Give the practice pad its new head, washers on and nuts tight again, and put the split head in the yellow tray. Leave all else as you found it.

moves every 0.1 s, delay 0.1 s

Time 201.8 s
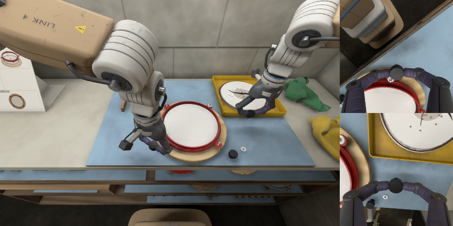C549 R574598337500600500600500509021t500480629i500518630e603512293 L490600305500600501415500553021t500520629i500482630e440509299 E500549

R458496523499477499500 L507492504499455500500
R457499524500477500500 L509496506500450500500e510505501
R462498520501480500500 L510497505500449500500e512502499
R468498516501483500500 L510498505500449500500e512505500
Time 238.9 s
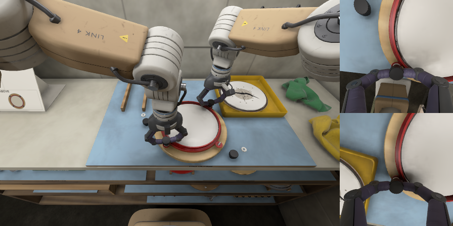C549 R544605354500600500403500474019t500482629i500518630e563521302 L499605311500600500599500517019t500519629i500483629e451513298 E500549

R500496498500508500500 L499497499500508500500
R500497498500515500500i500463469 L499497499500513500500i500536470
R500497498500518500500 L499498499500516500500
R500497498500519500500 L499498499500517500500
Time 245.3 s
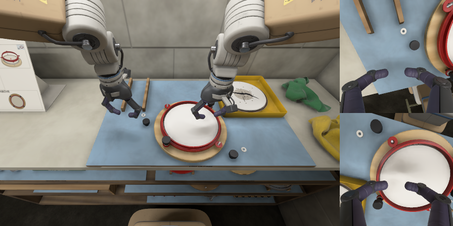C549 R536597329500600501404500471031t500476630i500524631e576505297 L461597334500600500598500478030t500524630i500477630e426505297 E500549

R491499468499457500500e497488493 L461499522500482500500
R492498472499462500500 L466499520501484500500e491511504
R493499475499467500500 L470498517501486501500e494511504
R494499479499472500500 L475498514501489501500
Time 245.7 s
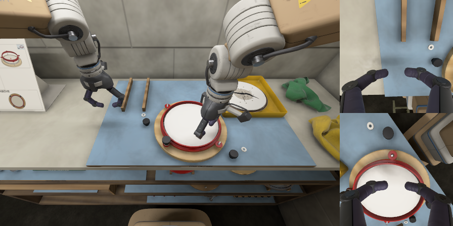C549 R532597316500600500438501422031t500476630i500524631e575499293 L445597344501600500600499504030t500524630i500477630e419508297 E500549

R496499483500477500500 L480499511501491501500
R497498487500483500500 L485499507500494501500
R498499490500489500500 L491498504500496500500
R499499494499494500500 L496498502
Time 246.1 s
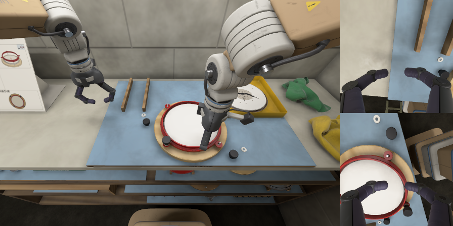C549 R530597310500600500465501406031t500476630i500524631e574497292 L437597349500600499599500516030t500524630i500477630e418511298 E500549

hold
hold
hold
hold
hold
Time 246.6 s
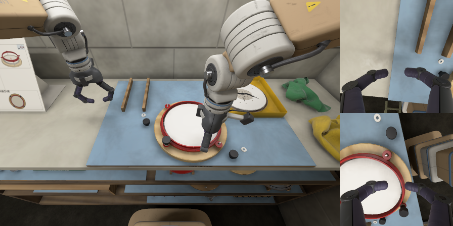C549 R529597309501600500468500405031t500476630i500524631e574497292 L436597350500600500599500517030t500524630i500477630e418511298 E500549

R501499500 L501499498500499500500
hold
hold
hold
B500496500
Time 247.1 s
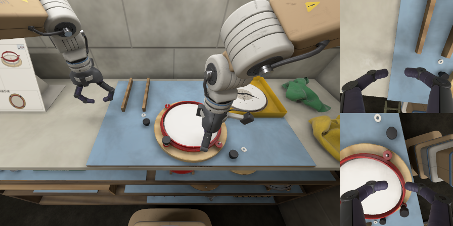C549 R529597309501600500468500405031t500476630i500524631e574497292 L436597349500600500598500518030t500524630i500477630e418511298 E500549

B500485500
L502498498 B501470500
B502457500
B502448500
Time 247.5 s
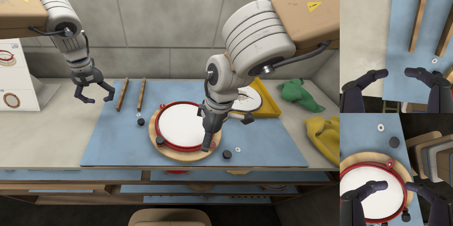C549 R531597309501600500468500405031t500476630i500524631e573497292 L437597349501600500598499518030t500524630i500477630e417511299 E500549

B501445500
B501447500
B501453500
B501465500
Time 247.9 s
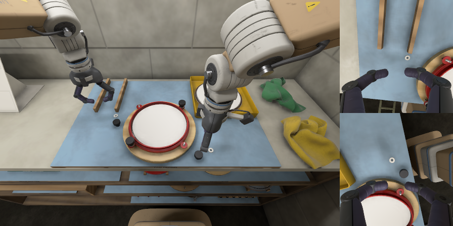C549 R529597309500600500468500405031t500476630i500524631e571497292 L436597349500600500598500518030t500524630i500477630e415511298 E500549

B501481500
hold
R496498499
hold
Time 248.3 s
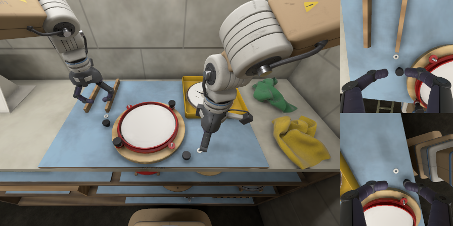C549 R529597309500600499468500405031t500476630i500524631e573497292 L436597349500600500598500518030t500524630i500477630e417511298 E500549

hold
hold
hold
hold
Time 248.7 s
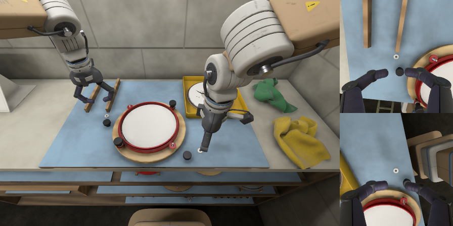C549 R529597310500600500468500405031t500476630i500524631e574497292 L436597349500600500598500518030t500524630i500477630e418511298 E500549

R500506499t500505500i500495500 L500505499t500495500i500504501
R500513500t500508497i500489495 L500513499t500494497i500510496
R500521500t500504500i500496500 L500521499t500497499i500504500e499520507
R500526499t500507497i500487494 L500526499t500493496i500513494
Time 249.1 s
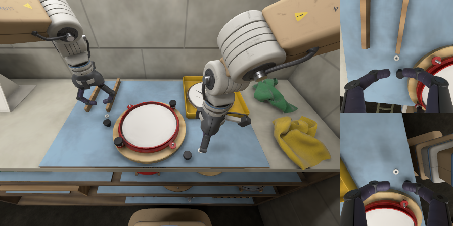C549 R529601310501600499468500405019t500482628i500517628e573499293 L436601350500600500598500518019t500519629i500483629e418513299 E500549

R500529499t500499501i500502502 L500528499t500500501i500498502
R500527499t500505498i500490496 L500527498t500495498i500509496
R500521499t500497502i500506503 L501522498t500503502i500494503
R501517499t500497502i500506503 L501517498t500503502e501517504
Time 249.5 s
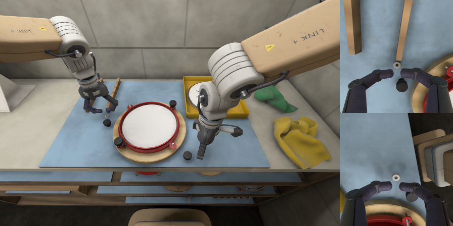C549 R529613310501600499468499405009t500485628i500511627e571507298 L436613349500600499598500518009t500515628i500489627e417522301 E500549

R501512499 L500511499e502515503
R501508499 L500508499e501511503
R501504498 L501504498
hold
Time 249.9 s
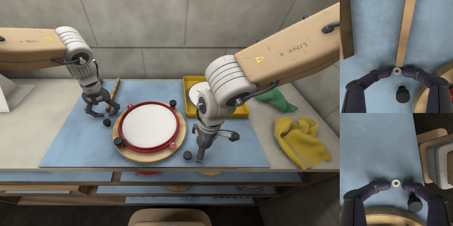C549 R529618310501600499468500405021t500481630i500518631e570512299 L436619350500600500598500518020t500519630i500482630e416527302 E500549

hold
hold
Rt500506500i500495500 Lt500494500i500504500
hold
Rt500505500i500495500 Lt500495500i500505500
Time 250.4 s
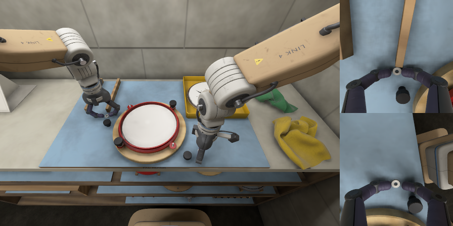C549 R529619310501600500468500405019t500482630i500518631e570512300 L436619350500600500598500518018t500517630i500483630e416527302 E500549

Rt500499500i500499500 Lt500501500i500501500
Rt500500499i500496498 Lt500500498i500503498
Rt500502498i500494497 Lt500498498i500505497
Ri500495497 Li500504498
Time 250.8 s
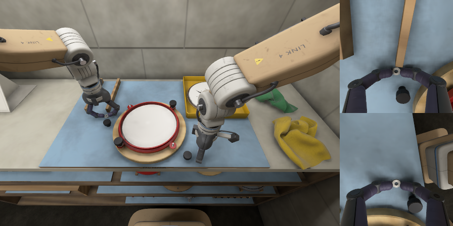C549 R529619310501600500468500405013t500485630i500515631e570512300 L436619350500600500598500518013t500515630i500485630e416527303 E500549

Rt500503498 Lt500497499
Rt500504498i500495498 Li500504499
Ri500494497 Lt500496499i500505498
Rt500505498i500493497 Lt500496498i500507497
R500498499 L500498498
R500493499 L500493498
R501486499501501500500t500505497i500492496 L500485499500499500500
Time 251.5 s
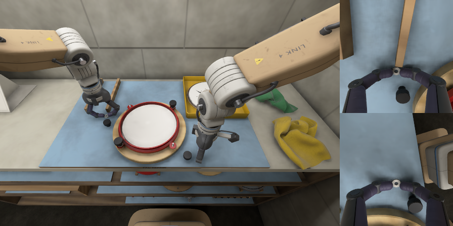C549 R529619310501600500468500405012t500485630i500514630e569512300 L436619350500600500598500518012t500514630i500486630e416527302 E500549

R501477499501502500500 L501475499500497500500t500495498i500507497
R500470499500503500500e504480491 L502468498500495500500
R495464499500505501500e501478489 L508463499500492500500
R488463499500509500500e496480489 L516463501500487500500
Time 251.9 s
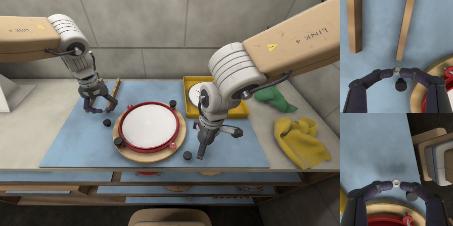C549 R529610310500600500465500406012t500485630i500514631e571506297 L436610350500600500598500522011t500514630i500487630e416522301 E500549

R477476499499514500500e483492494 L528477503500482501500
R467490499499518500500 L538491504500478501500e540503506
R465497500500518500500 L538498505500478500500e542506505
R470499499500515500500 L532499503500481500500e537508503
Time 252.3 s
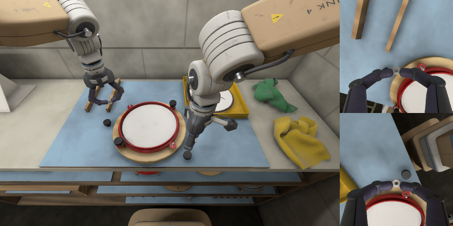C549 R519600310500600500448500415012t500485630i500514631e565501294 L447600352500600500589500546011t500514630i500487630e426518302 E500549

R474499498500513501500 L527499502500484500500e534507501
R480499499501510501500 L522499501500488500500e528506500
R485499499501507500500 L517498501501491500500
R491499499500505500500 L511498500501494500500
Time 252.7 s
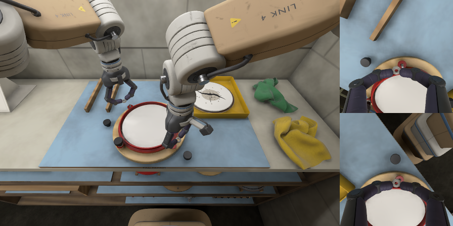C549 R508600310500600500432500427012t500485630i500514631e555504293 L459600354500600500575500566011t500514630i500487630e440520302 E500549

R496499499 L505499499
hold
L500499497
hold
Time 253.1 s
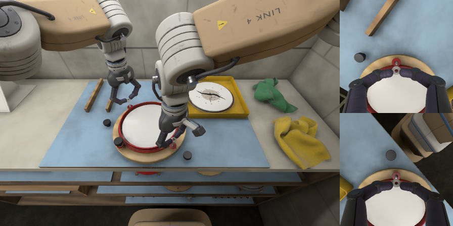C549 R505600310500600500429500430012t500485630i500514631e553504293 L462600354500600500572500570011t500514630i500487630e443521302 E500549

hold
hold
hold
L500499497500499500500
hold
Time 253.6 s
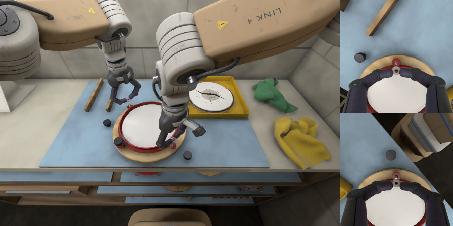C549 R505600310500600500429500430012t500485630i500514631e553504293 L462600354500600500572500570011t500514630i500487630e443521302 E500549

L499500497
hold
L500499497
hold
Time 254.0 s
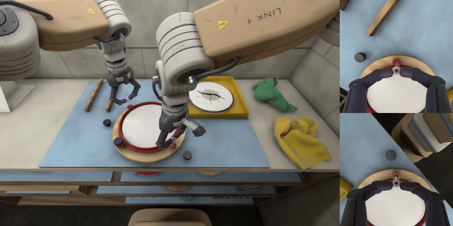C549 R505600310500600500429500430012t500485630i500514631e553504293 L462600354500600500571500570011t500514630i500487630e443521302 E500549

R500502499 L501501497
R499507500 L501507498
R499510500 L501510498
R500509500 L501509498
R500507499 L500506498
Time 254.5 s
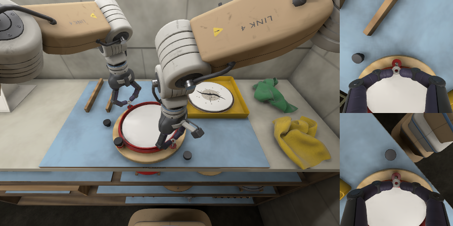C549 R505603310500600500429500430012t500485630i500514631e552506294 L462603354500600500571500570011t500514630i500487630e443522303 E500549

R500504499 L500505498
R500503499 L500503497
R501503499 L500503497
R501504499 L500504498
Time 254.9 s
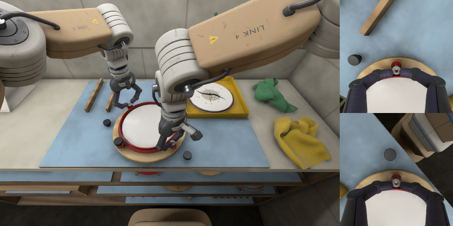C549 R505606310500600500429500430012t500485630i500514631e551508295 L462605354500600500571500570011t500514630i500487630e443524303 E500549

R501504499 L500505498
R500504499 L500505497
R500504499 L501505497
R501503498 L501503497
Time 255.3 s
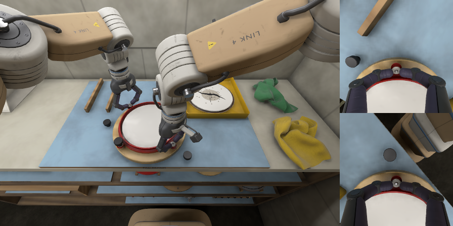C549 R505608310500600500429500430012t500485630i500514631e551510295 L462608354500600500571500570011t500514630i500486630e442525303 E500549

hold
hold
hold
R500499499500497500500t500503498i500496498 L500499497500497500500t500497498i500504498
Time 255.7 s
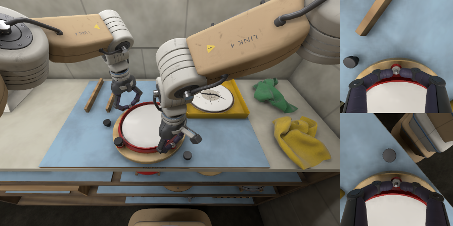C549 R505609310500600500429500430012t500485630i500514631e551510296 L462609354500600500571500570011t500514630i500486630e442526303 E500549

R500497499500494500500t500501500i500499500 L500499497500495500500t500500499i500501500
R501492499500494500500t500498500i500502500 L500496497500498500500t500502500i500498500
R501486499500493500500t500495500i500505500 L500492497500502500500t500505500i500495500
R503480498501482500500t500489500i500511500 L500487498t500511501i500489500
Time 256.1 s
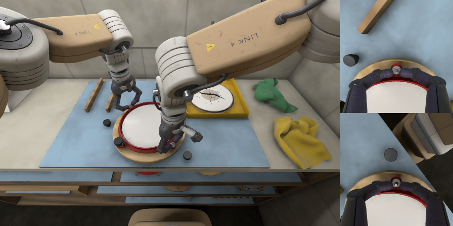C549 R505608310500600500434500425012t500485630i500514631e551509295 L462608354500600500568500573011t500514630i500486630e442526303 E500549

R505478497501469500500 L499484497500498500500
R507484496500457500500 L496482494500494500500t500506500
R507492496499448500500e502484491 L490482489500490500500i500497500e483484498
R508497495499445500500 L483489484500487500500e469484498
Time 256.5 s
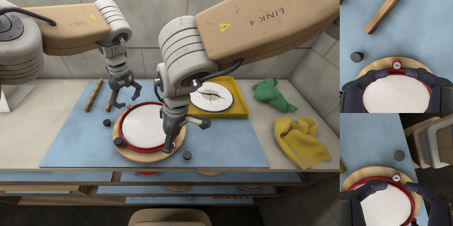C549 R506600310500600501470501404033t500475630i500524631e553502292 L461602354500600500567500575032t500525630i500476630e441522303 E500549

R509498494500444500500 L477496479500485500500e461487497
R510498494500443500500e507495499 L475499478500485500500
R510499494500445500500e507496500 L477498479500486500500
R511500495500445500500e506496499 L480498481499487500500e473494493
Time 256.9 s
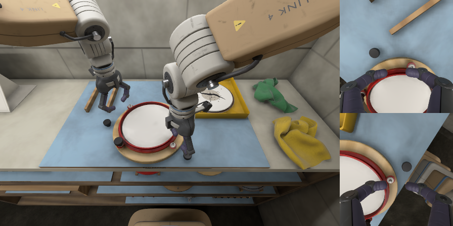C549 R510600308500600500551500414034t500474630i500525631e554497289 L453600347500600501550499587034t500526630i500475630e425516301 E500549

R510499495500444500500e506496499 L481499482499487500500e478494493
R509499495500444500500e505497499 L484502484499488500500
R509501495500444500500e506499501 L487505487499489500500
R508502496500446500500 L491509491499491500500
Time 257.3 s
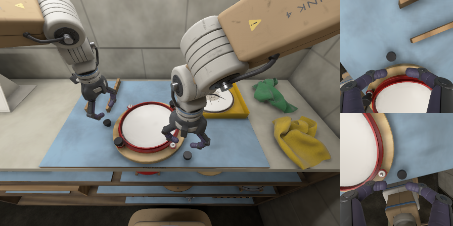C549 R514600306500600500598500479034t500474630i500525631e557495288 L444600340500600501532499595034t500526630i500475630e413514298 E500549

R507504496500451501500e504503503 L495511495500494500500
R506510496500461500500e503508507 L498510497500496500500
R506515497500472500500 L500508498500497500500
R504514498500482500500 L501507498
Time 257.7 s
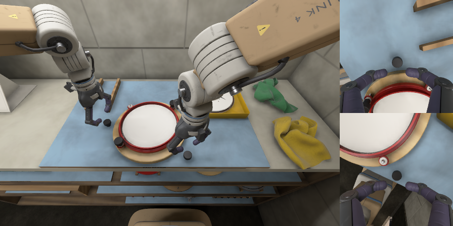C549 R517603305500600500588500548034t500474630i500525631e558496289 L441605337500600500522500598034t500526630i500475630e409517298 E500549

R502509498500489500500 L501504498500499500500
R501504498500494500500e501506504 L501501499
hold
hold
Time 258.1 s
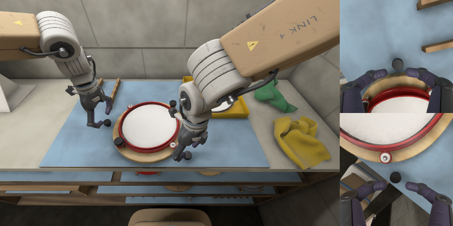C549 R518607304500600499576500565034t500474630i500525631e558498291 L441608337501600500520500598034t500526630i500475630e409518298 E500549

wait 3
L501498499
L501498500
hold
hold
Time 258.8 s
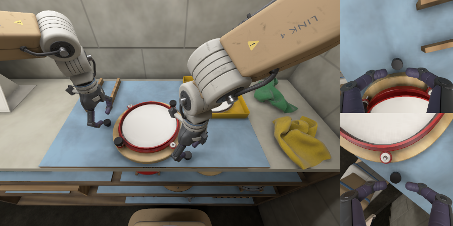C549 R518607304500600499576500565034t500474630i500525631e558499291 L441607338501600500520500598034t500526630i500475630e409518298 E500549

hold
R500505499e501509507 L501505499
R500512498e502516511 L500511499
R500515499e500517510 L500515500
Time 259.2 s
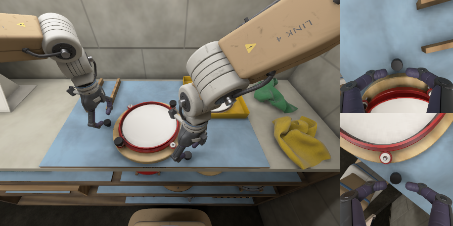C549 R517609304500600499576500565034t500474630i500525631e558500292 L441610338501600500520500598034t500526630i500475630e409519299 E500549

R500514499 L500514500
R501512499501500500500 L501511498
R501508498e501511506 L501507498
R501503498
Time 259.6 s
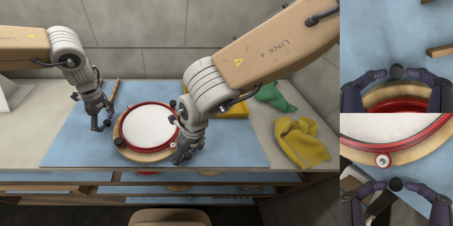C549 R517615304500600500576500565034t500474630i500525631e557506295 L441615338500600500520500598034t500526630i500475630e409523300 E500549

L501500499
hold
hold
Rt500507500i500495500 Lt500493500i500505500
hold
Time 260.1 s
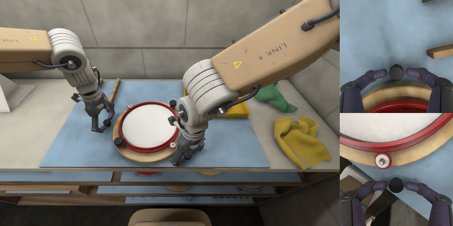C549 R517616304500600500576500565034t500474630i500525631e558507296 L441616338501600500520500598033t500525630i500475630e409523300 E500549

Ri500495500
Ri500495500 Li500505501
Rt500498499i500497499 Lt500502499i500503499
Rt500501497i500493496 Lt500499497i500507496
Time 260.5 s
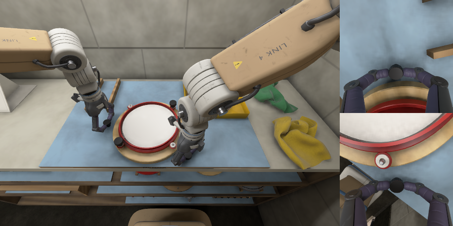C549 R517616304500600500576500565024t500480630i500521631e558507296 L441616338501600500520500598024t500520630i500479631e409523300 E500549

Rt500505496i500489494 Lt500494496i500510494
Rt500507497
Rt500508498i500490496 Lt500492497i500510496
Ri500490496
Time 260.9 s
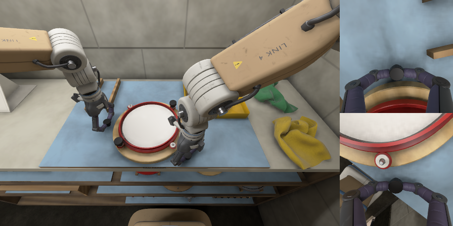C549 R517616304500600500576500565021t500480629i500518629e558507296 L441616338501600500520500598021t500520629i500482629e409523300 E500549

Ri500489496
Rt500507497 Li500511496
Lt500493497
hold
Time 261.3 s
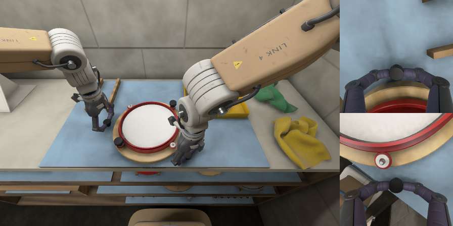C549 R517616304500600500576500565021t500480630i500518630e558507296 L441616338501600500520500598021t500519629i500482630e409523300 E500549

Re504506504
Re508512507
Re508512507 L501497499500499501500
R501496500e507508505 L501491499500497501500
